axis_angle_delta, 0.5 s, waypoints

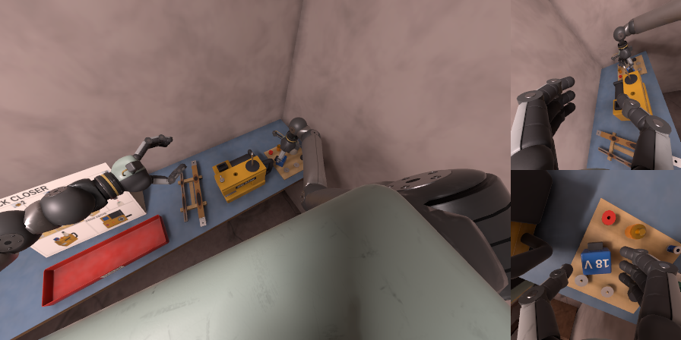R 568 -396 88, 15 10 -98, 60 -80 1, 71, tips 0 -45 145, 23 44 146, 0 44 146, -23 44 146. L 485 69 441, 46 -83 -31, -76 -18 -63, 64, tips 0 42 145, 23 -40 147, 0 -40 147, -23 -40 147. Base. Camera 117 -28 842, 47 -22 -85, -41 -91 0

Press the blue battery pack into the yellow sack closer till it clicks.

right position: -0.1 -0.3 -4.3; rotation: 0.33 0.93 -0.14 0.5; gripper: 7.2; thumb: 0.0 0.0 0.0; index: 0.0 0.1 0.0; middle: 0.0 0.1 0.0; ring: 0.0 0.1 0.0
left position: 0.0 0.0 0.0; gripper: 6.4; thumb: 0.0 -0.1 0.0; index: 0.0 -0.1 0.0; middle: 0.0 -0.1 0.0; ring: 0.0 -0.1 0.0
base: 0.0 0.0 0.0
